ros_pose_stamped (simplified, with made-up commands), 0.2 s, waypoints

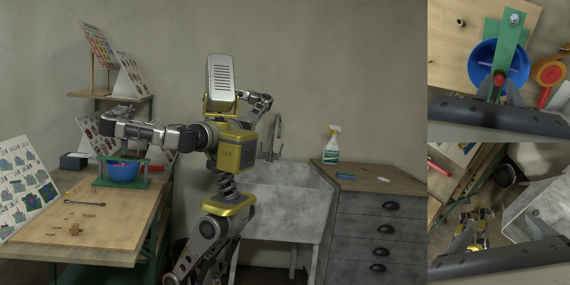R 308 -349 298, 0 0 -100, 0 -100 0, 110. L 467 161 173, 0 -1 -100, 60 -80 0, 32. Base. Camera -757 1244 580, 54 -82 -20, -82 -56 9
right_pose: {position: {x: 0.3080, y: -0.3486, z: 0.2979}, orientation: {x: 1.000, y: 0.000, z: 0.000, w: 0.000}}
right_gripper: {position: 0.1100}
left_pose: {position: {x: 0.4668, y: 0.1614, z: 0.1728}, orientation: {x: 0.949, y: 0.316, z: -0.003, w: 0.002}}
left_gripper: {position: 0.0316}
base: {forward: 0.0000, left: 0.0000, turn_left: 0.000}

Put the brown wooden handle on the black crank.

right_pose: {position: {x: 0.3080, y: -0.3487, z: 0.2979}, orientation: {x: 1.000, y: 0.000, z: 0.000, w: 0.000}}
left_pose: {position: {x: 0.4390, y: 0.2055, z: 0.2119}, orientation: {x: 0.948, y: 0.318, z: 0.002, w: -0.001}}
base: {forward: 0.0002, left: 0.0000, turn_left: 0.000}
